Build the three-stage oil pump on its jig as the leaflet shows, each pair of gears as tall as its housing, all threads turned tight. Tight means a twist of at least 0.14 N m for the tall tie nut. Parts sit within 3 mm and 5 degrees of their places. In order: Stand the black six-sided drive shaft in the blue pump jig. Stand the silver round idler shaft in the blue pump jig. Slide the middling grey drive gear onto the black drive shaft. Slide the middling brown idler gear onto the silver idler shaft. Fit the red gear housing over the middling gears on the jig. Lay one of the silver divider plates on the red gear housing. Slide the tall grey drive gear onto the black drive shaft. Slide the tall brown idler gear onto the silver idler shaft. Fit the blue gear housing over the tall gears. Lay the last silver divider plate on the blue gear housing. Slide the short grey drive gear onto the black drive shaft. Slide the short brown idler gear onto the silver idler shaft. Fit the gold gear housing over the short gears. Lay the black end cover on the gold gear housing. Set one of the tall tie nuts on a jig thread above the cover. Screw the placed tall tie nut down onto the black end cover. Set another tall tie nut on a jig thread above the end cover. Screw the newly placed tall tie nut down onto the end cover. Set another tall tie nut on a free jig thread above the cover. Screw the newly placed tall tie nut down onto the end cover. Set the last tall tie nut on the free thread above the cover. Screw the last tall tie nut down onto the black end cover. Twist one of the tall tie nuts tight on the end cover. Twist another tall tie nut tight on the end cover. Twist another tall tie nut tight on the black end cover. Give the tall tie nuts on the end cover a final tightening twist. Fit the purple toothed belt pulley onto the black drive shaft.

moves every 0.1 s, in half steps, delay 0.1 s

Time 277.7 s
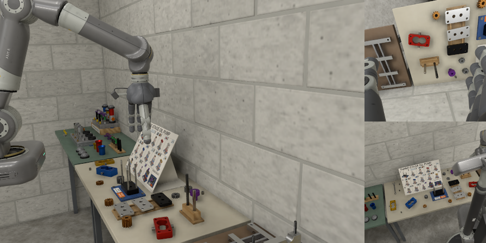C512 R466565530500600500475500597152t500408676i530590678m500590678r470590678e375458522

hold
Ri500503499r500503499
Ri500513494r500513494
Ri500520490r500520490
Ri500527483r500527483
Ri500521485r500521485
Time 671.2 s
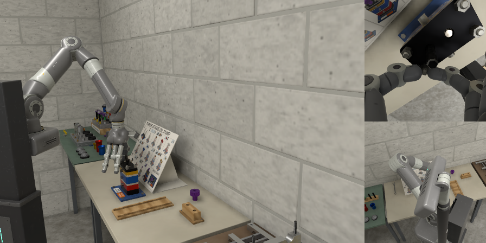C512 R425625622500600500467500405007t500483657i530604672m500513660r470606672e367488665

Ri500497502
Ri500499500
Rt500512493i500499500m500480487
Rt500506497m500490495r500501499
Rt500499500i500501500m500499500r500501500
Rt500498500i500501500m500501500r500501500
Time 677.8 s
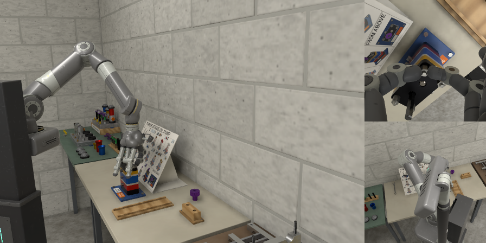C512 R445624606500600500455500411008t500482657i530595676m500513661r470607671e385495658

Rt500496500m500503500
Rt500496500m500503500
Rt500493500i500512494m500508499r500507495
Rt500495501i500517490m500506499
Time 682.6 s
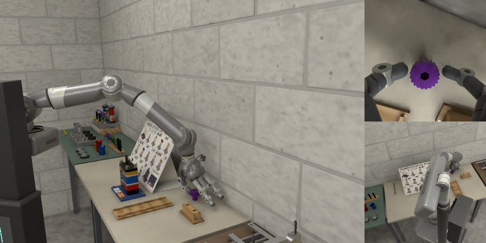C512 R513653588515598514570500428053t500461662i530625657m500537664r470625657e425534612

Rm500489497
Rt500501501m500497499
Rt500498501i500498502m500491495r500498502
Rt500504499i500494505m500482491r500494505
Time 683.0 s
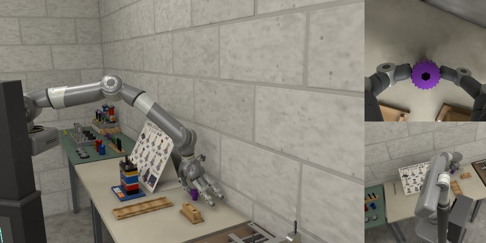C512 R513653588515598514570500428041t500467660i530625657m500530661r470625657e425534612

Rt500512496i500493506m500477488r500493506
Rt500514495i500492506m500481491r500492506
Rt500515491i500492506m500481492r500492506
Ri500492506r500492506
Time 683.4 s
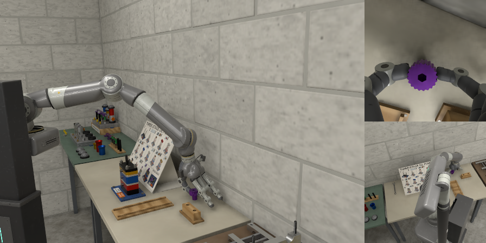C512 R513653588515598514570500428037t500465660i530616664m500525658r470616664e425534612

Ri500492505r500492505
Rt500513494i500492505m500480492r500492505
Rt500512495i500492505r500492505
R494490502500498500500i500492505m500480492r500492505
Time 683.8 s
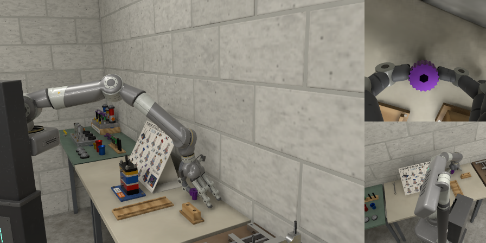C512 R513653588515598514570500428037t500467658i530606670m500527659r470607670e425534612

R480470508500494500500
R462450514500490500500t500510495m500482492r500496502
R446436520500486500500t500507497i500498501m500486495r500497501
R434432524500482502500t500509496m500484493
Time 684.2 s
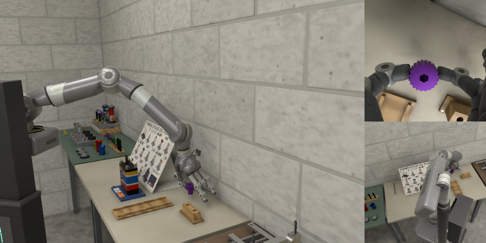C512 R507645590515598515574499432037t500466658i530600675m500527660r470599675e423525614

R428430529498478502500t500511496m500482493r500497501
R424430529498478502500i500499500m500481492r500497501
R424428531500478502500t500514494m500479491r500497501
R424430529500478504500i500499500
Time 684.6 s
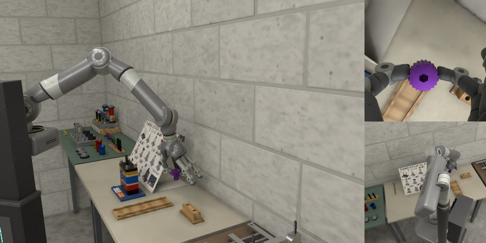C512 R491630596513598516583498445037t500466658i530598675m500526660r470596676e413504619

R424430529498478504500t500514495i500498501m500480492
R422430531498478502500
R422432531500478502500t500513495i500497501
R420440531500476504500
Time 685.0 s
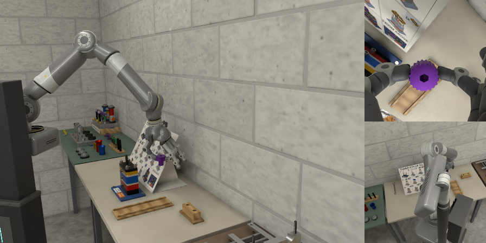C512 R474614603510598517591497460037t500467658i530596676m500527660r470594676e399486621

R416454533498474504500e432446508
R410468535498474502500t500511496
R406482537498474502500m500480492
R406490535498474502500
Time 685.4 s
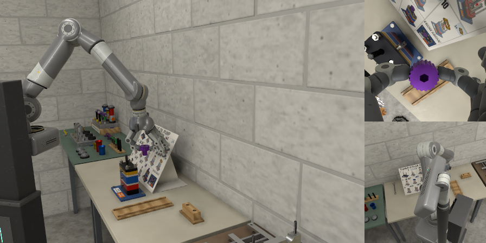C512 R455605611507598517598497478037t500467658i530594676m500527660r470594676e383472622

R416494533498474502500m500481492
R434498526500480502500
R466500514500490502500
hold
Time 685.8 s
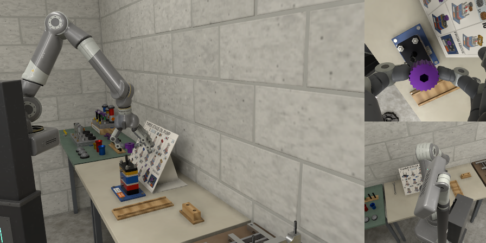C512 R438605617504598517600497494037t500467658i530594676m500527660r470594676e370465620

hold
hold
R500498498500500502500
R498498500
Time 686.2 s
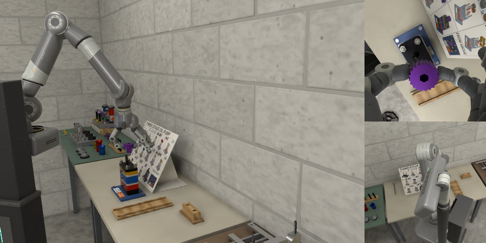C512 R438605617503598517600498495037t500467658i530594676m500527660r470594676e370464620

R490504506500502498500
R478508510498502494500
R476510510498502494500
R484512508
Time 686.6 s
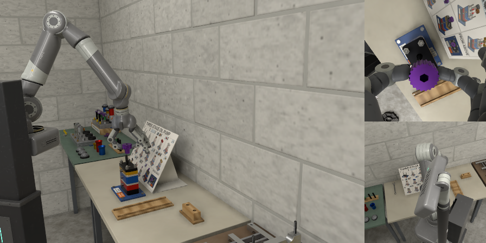C512 R435606618505599516600496494037t500467658i530594676m500527660r470594676e368464620

R494516502
R498514500
R498508500
hold
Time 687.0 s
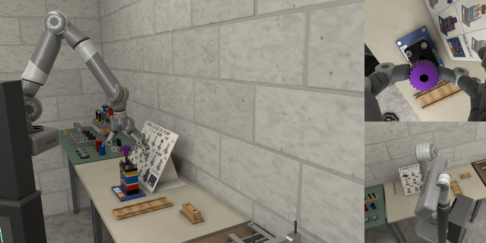C512 R434609619506599516600495494037t500467658i530594676m500527660r470594676e368464620

hold
R500514500
R500530500
R500536500
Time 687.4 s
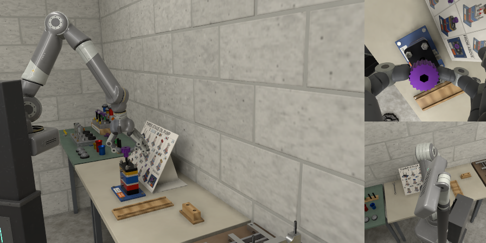C512 R434611619506598516600495494037t500467658i530594676m500527660r470594676e370465621

R498536500
R498530498
R498524498
R498512500
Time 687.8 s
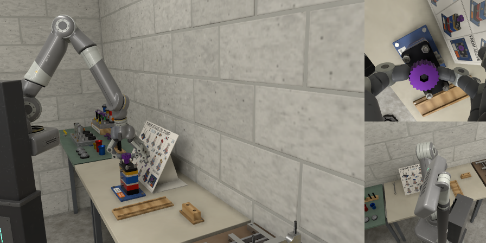C512 R434619619506599516600495494037t500467658i530594676m500527660r470594676e376468622

hold
hold
R500500500t500508497m500485494
Rt500503499m500495498
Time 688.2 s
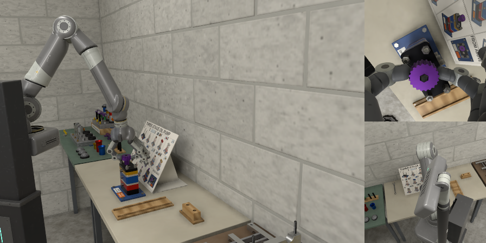C512 R434620619506598516600495494037t500467658i530594676m500527660r470594676e377469622

Rt500499500m500501500
Rt500498500m500502500
Rt500497500m500502500
Rt500496501m500503500
Rt500494505i500515492m500509502r500514493
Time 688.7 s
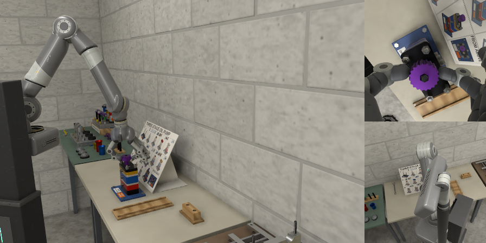C512 R434620619506599516600495494043t500464658i530594676m500530661r470594676e377469622

Rt500498502i500517491m500507502r500520489
Ri500517490m500504502r500522486
Ri500516489r500516489
Ri500513490r500511492
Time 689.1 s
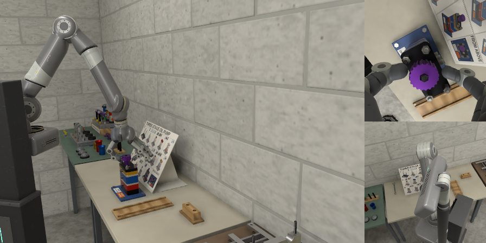C512 R434620619506598516600495494053t500461661i530612667m500537663r470615664e377469622

Rt500501499i500509492r500506495
Rt500500501i500505496
Rt500500501r500503497
Ri500501499
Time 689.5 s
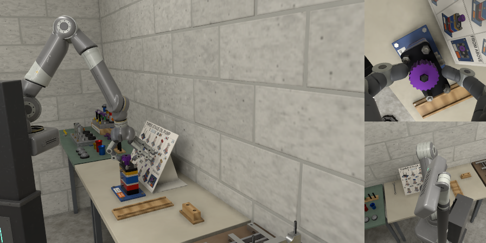C512 R434620619506599516600495494052t500462660i530625657m500537663r470622660e377469622

R500498500
R500480500t500499501i500500499
R500458500t500499500
R498440500i500503497
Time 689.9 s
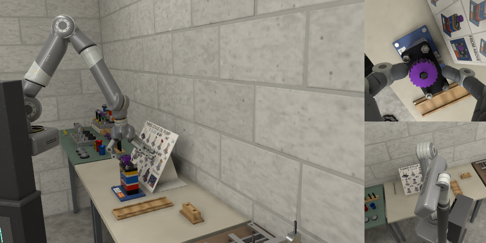C512 R434616619506598516600495494052t500461661i530620661m500537663r470622659e376468622

R498432500i500503497
R500430500i500503497
R500436500i500503497
R500462500i500503497
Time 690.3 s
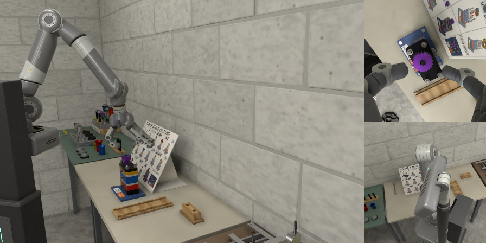C512 R433601619506598516600495494053t500461661i530618663m500537663r470622659e364462618

Ri500503497
hold
hold
hold
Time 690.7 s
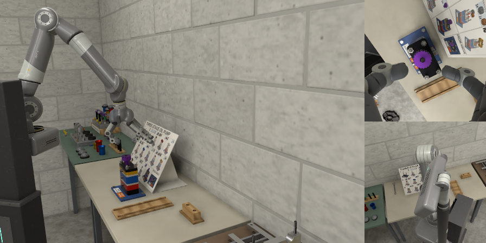C512 R434599619506599516600495494053t500461661i530616665m500537663r470622659e360460617

Ri500506495
hold
hold
Ri500505496
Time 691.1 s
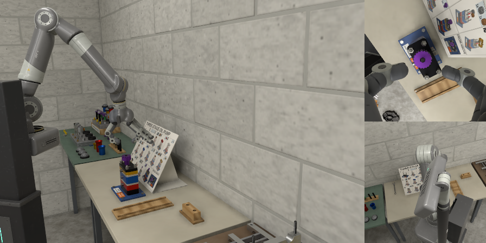C512 R434599619506599516600495494053t500461661i530618663m500537663r470622659e360460617

Ri500505496
Ri500505496
Ri500504496
hold
Ri500503497
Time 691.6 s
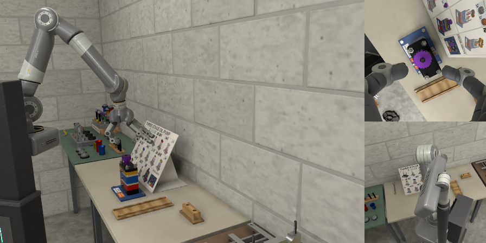C512 R433599619506599516600495494053t500461661i530623659m500537663r470622659e360460617

hold
Ri500505496
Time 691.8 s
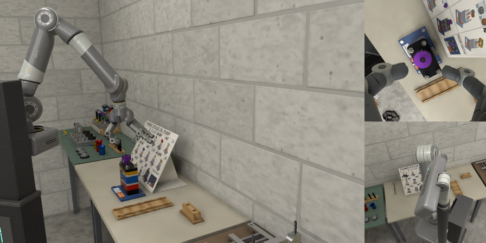C512 R433599619506599516600495494053t500461661i530622660m500537663r470622659e360460617

hold
Ri500502498
done
